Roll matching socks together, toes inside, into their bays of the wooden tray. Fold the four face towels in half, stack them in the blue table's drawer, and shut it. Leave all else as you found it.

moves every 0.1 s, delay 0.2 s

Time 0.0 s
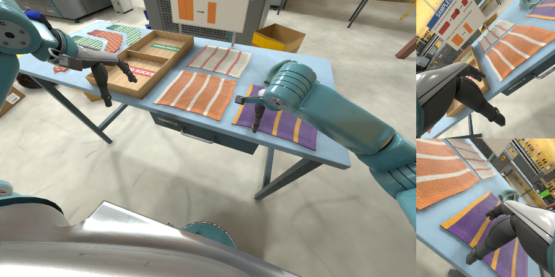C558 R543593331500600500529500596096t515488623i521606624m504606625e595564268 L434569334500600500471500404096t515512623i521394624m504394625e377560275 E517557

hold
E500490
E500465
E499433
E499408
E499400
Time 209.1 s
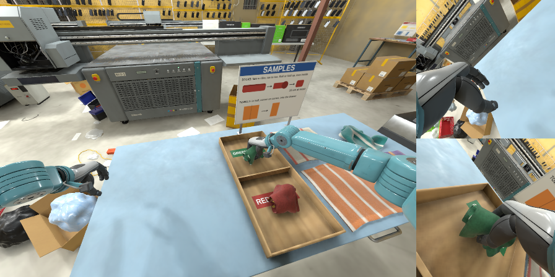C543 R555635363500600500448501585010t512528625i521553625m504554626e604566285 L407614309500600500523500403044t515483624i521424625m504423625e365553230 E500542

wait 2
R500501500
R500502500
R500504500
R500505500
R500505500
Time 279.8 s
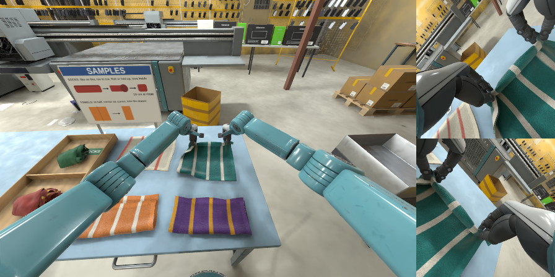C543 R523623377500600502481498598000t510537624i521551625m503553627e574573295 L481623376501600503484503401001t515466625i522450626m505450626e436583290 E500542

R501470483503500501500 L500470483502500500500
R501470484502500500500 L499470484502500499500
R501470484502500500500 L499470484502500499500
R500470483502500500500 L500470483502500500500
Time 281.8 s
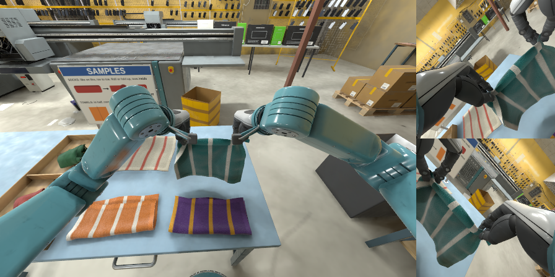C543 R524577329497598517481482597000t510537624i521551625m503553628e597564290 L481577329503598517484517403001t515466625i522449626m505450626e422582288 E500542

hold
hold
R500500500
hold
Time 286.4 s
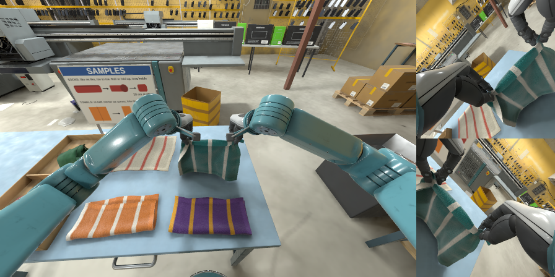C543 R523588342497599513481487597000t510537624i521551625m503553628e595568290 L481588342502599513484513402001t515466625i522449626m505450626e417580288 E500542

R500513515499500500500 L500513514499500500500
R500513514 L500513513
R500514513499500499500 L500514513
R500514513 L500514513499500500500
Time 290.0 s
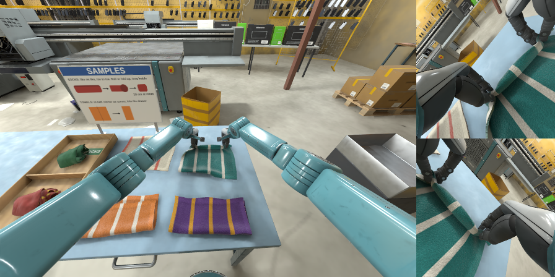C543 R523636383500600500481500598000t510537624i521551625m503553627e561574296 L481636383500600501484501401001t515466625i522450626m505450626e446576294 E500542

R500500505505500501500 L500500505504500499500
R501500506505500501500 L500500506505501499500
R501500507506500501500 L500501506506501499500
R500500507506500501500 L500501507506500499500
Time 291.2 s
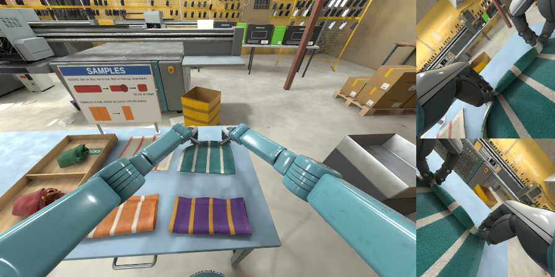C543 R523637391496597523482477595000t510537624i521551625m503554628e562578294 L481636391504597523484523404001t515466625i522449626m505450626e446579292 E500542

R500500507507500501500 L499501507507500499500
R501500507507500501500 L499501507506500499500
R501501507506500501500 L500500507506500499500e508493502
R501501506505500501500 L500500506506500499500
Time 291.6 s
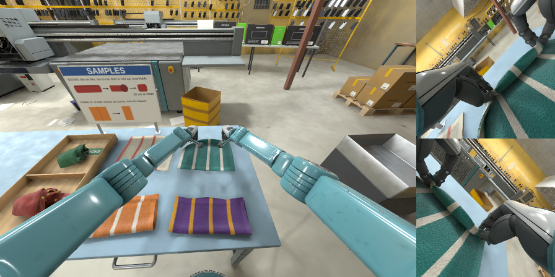C543 R523636395494595532482467593000t510538624i521551625m503554628e560579294 L481637394505595532485532407001t515465625i522449626m505450626e447580292 E500542

R499500504504500501500 L499500504504500499500
R500501503503500501500 L500501502502500499500
L500500502502500500500
L500500501
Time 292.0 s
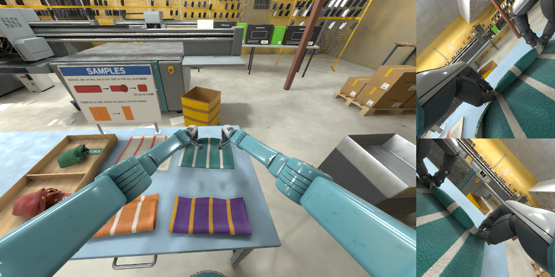C543 R523637397493592539482460590000t510538624i521551625m503554628e557579293 L481637397507592539485539409001t515465625i522449626m505450627e451578292 E500542

L499500500500500500500
hold
L500501500
L500501500
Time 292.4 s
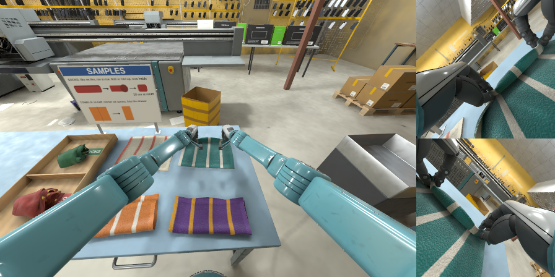C543 R523637398492591540483459590000t510538624i521551625m503554628e556579293 L481637397507591540485541410001t515465625i522449626m505450627e452577292 E500542

hold
hold
hold
hold
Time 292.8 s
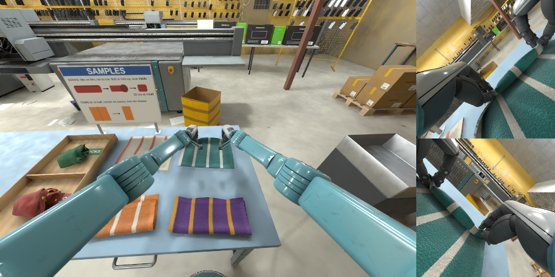C543 R523637398492591540483459590000t510538624i521551625m503554628e556579293 L481637397507591540485540410001t515465625i522449626m505450627e452577293 E500542

R500499500t509532485i498482491m502485492 L500499500t504466485i496523489m500512493
R500498501t506513494i499498497m501500496 L500498501t502485493i498505496m499498497
R500498501t505490500i500517501m502510497 L499498501t501507499i499485500m499483499
R500498501t505481501i499519501m502516499 L500498501t501516500i499478499m500478499
R500498501t505478501i500521500m502516499 L500498500t501519500i499479498m501480499
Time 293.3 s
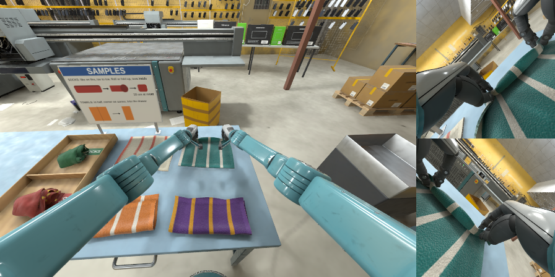C543 R523636398492591540483459589004t511538623i521556625m503557626e556579294 L481636398507591540485541410006t514465624i521443626m504444625e451577293 E500542

R500498501t502485501i500513500m500513500 L501497500t500514501i500486499e496497502
R500498500t500495500i500505500 Lt500505500i500496500m500496500e497496503
R500498500m500503500 L499498501
R500499501t499502500 L500498501t500498500
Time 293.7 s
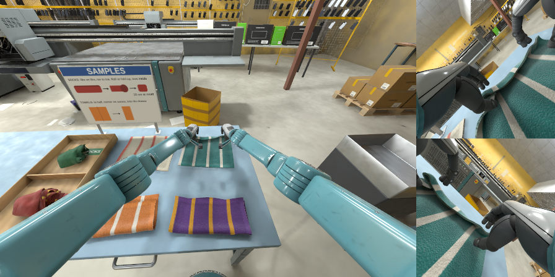C543 R523635399492591540483459589042t516518624i521576625m504573625e556579294 L481636398507591540485541410042t515482624i521424625m504425625e450577293 E500542

R500498501 L500497501i500501500
R499497501t500501500
L500498500
R500498501
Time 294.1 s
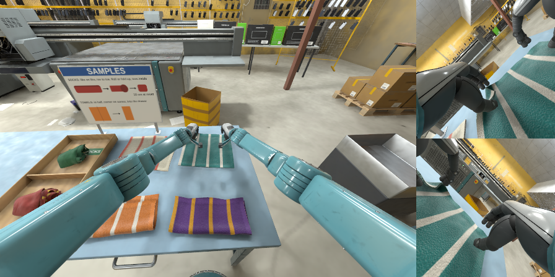C543 R523635399492591540483459589041t515519625i521575626m504575625e556578294 L480635398507591540485541410040t515481624i521425625m504425625e450576293 E500542

R500498500 L500498501
R500497501 L500498501
hold
L500499500
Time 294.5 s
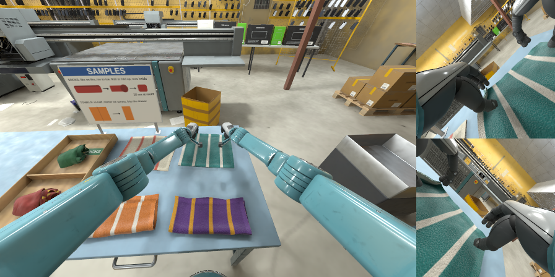C543 R523634399492591540483459589041t515519625i521575626m504575625e557578294 L480634398507591540485541410040t515481624i521425625m504425625e449576293 E500542

L500499500
R500499500
hold
hold
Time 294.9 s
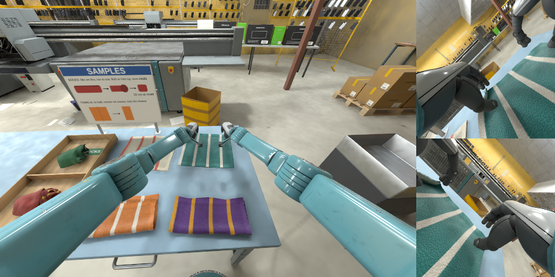C543 R523633399492591540483459589041t515519625i521575626m504575625e556578294 L480633398507591540485541410040t515481624i521425625m504425625e448576294 E500542

R500495500 L500494500
R500488500499501500500 L500487500499500500500
R501480500498501500500 L499480500
R500475500498500499500e517490505 L500475500498500501500e480491505
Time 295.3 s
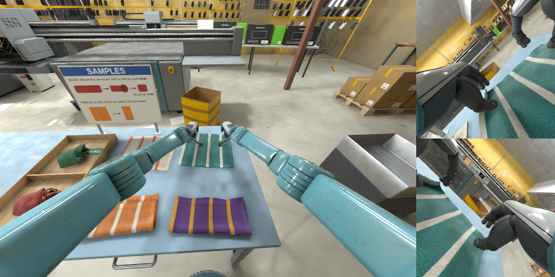C543 R523632399492591540483459590041t515519625i521575626m504575625e557578294 L480632398507591540485540410040t515481624i521425625m504425625e447576294 E500542

R501475496496501499500 L499474497496499501500e480488506
R501479491494502499500 L497478492495499501500e480490504
R501484484494502500500 L495484486494498501500e477495500
R500488478494503500500 L493489482494498501500
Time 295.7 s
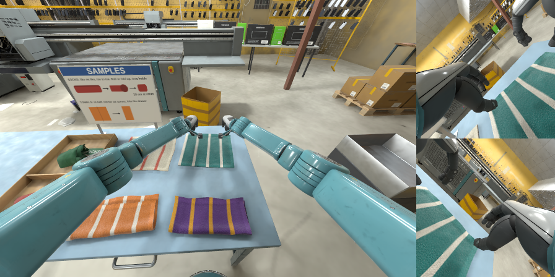C543 R523622398494593536484464592041t515519625i521575626m504575625e565575296 L480621397506593536486536408040t515481624i521425625m504425625e439573295 E500542

R502493475494504499500 L492493479494498501500
R502494474495504499500 L491494479495498500500
R502496474495504499500 L491496478495498500500
R502497474495504499500 L491497478495498501500
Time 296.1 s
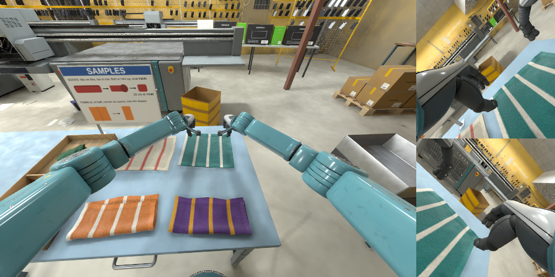C543 R524617387497596528489472595040t515519625i521575626m504575625e575575294 L476617388503596528488528405040t515481624i521425625m504425625e426572294 E500542

R502498474495504500500 L492498478495498501500
R502499474495503500500 L493498477495498500500
R501499475495503500500 L493499476495498500500
R501501474495503500500e510500496 L493500476495498500500e484498495
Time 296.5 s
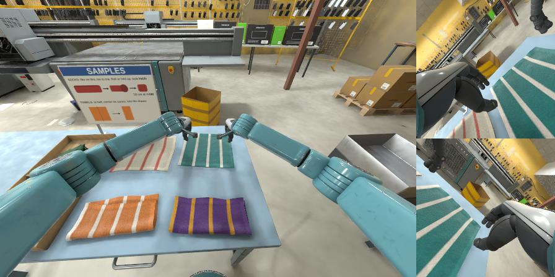C543 R525616377499598522494478597040t515519625i521575626m504575625e580577292 L473616379502598522491522403040t515481624i521425625m504425625e420573292 E500542

R501501474495503500500 L493501476495499501500
R502500474495503500500 L493501475495499501500
R501501474495502500500 L494502474495498500500
R501502475496502500500 L494501475496498500500
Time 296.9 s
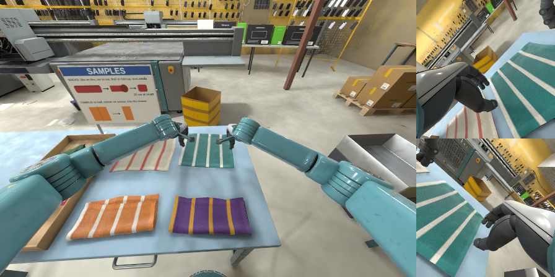C543 R526616365499599515498485599040t515519625i521575626m504575625e585578290 L470616368501599515493515401040t515481624i521425625m504425625e412573289 E500542

R501503475496503500500 L494502475496499501500
R501503475496503499500 L495503475496499500500
R501503477496502499500 L496503477496499500500
R501503480497501500500 L496504479
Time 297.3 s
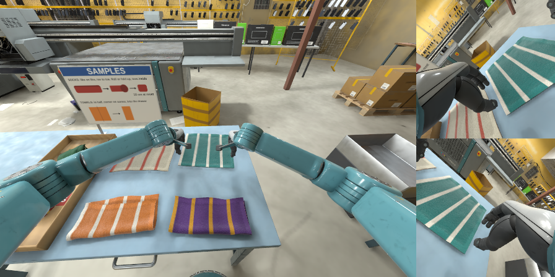C543 R526617352500600509503491600040t515519625i521575626m504575625e589581287 L468617355501600509495509400040t515481624i521425625m504425625e405575285 E500542

R500503485498501500500 L497504484498500500500
R500503489498501500500 L498502489498500500500
L499501495
hold
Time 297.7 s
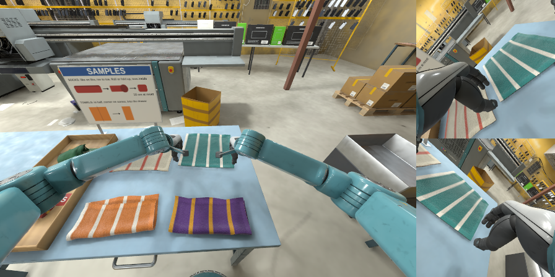C543 R526618345500600505504495600040t515519625i521575626m504575625e590583285 L466618348500600506496506400040t515481624i521425625m504425625e402576282 E500542

hold
L500500500
L500501500
R499503503 L501503503e501498502
R499507506 L502507506e503499503
R498510509 L503510510
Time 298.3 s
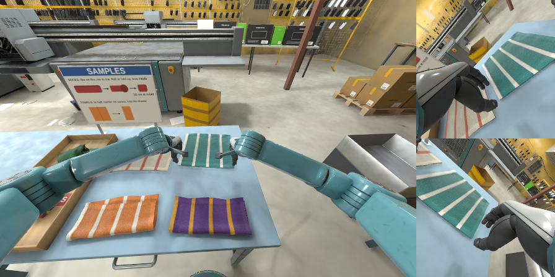C543 R527618345501600505504495600040t515519625i521575626m504575625e590583285 L466618348500600505496505400040t515481624i521425625m504425625e402576282 E500542

R498513510e496501502 L504513512
R498515510e496501501 L503515511
R498516510501500501500 L503516510
R498516509 L503517509
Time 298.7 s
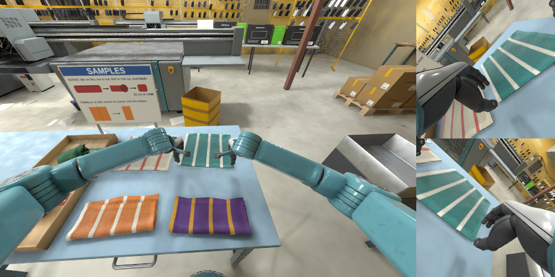C543 R526622348501600505504495600040t515519625i521575626m504575625e589583285 L467622351500600505496505400040t515481624i521425625m504425625e405576284 E500542

R498517507 L502518508
R499518506 L501518506
R499519505 L500518504
R500518503 L500518503
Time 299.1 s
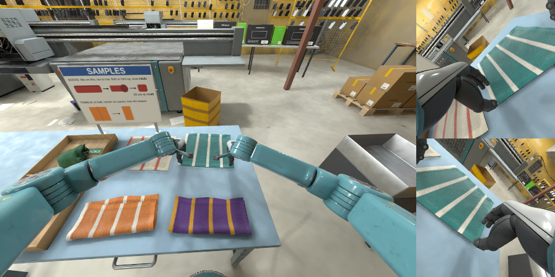C543 R525630352500600505504495600040t515519625i521575626m504575625e585586285 L469631356500600505496505400040t515481624i521425625m504425625e409580284 E500542

R500516502 L500516502
R500512501 L500512501
R499508500 L500509500
R499504500
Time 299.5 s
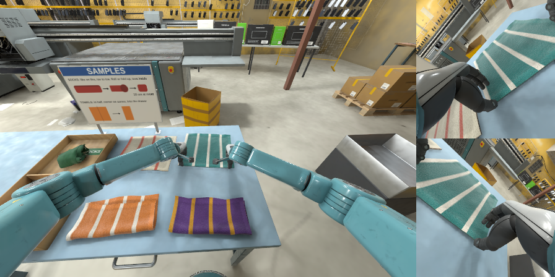C543 R525637354500600505504495600040t515519625i521575626m504575625e584588284 L469637357500600505496505400040t515481624i521425625m504425625e411582283 E500542

hold
hold
hold
R501501500 L499501501
R501502500 L499502501
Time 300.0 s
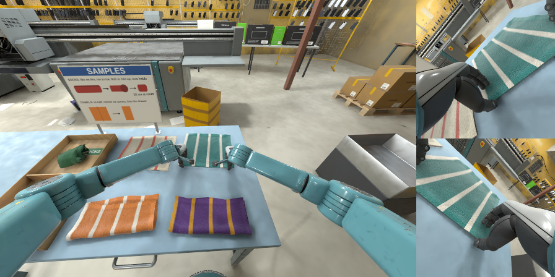C543 R525639354500600506504494600040t515519625i521575626m504575625e583589283 L469639357500600505496505400040t515481624i521425625m504425625e411583283 E500542

R500503500 L500503500
L500504500
hold
R500503500
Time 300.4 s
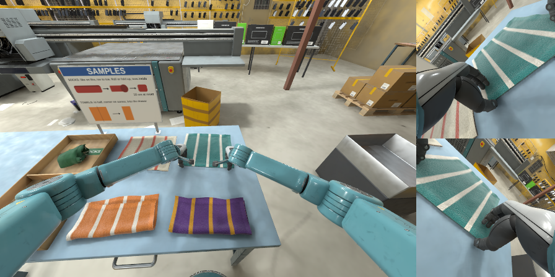C543 R525640354500600506504494600040t515519624i521575626m505575625e583589284 L468640357500600505496505400040t515481624i521426625m504425625e411583283 E500542

Ri500499499m499499500
L500503499
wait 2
Rt501503500i500499500m500497500 L500503500t500498500i500503500m500503500
R500503502500500499500t501505500i500497501m500495500 L500503501501500501500t500496500i500505500m500505500
R500503503 L500503502
R501503503501500499500t500505500i500496500m500495500 L500504503501500500500t500496500i500505500m500505500
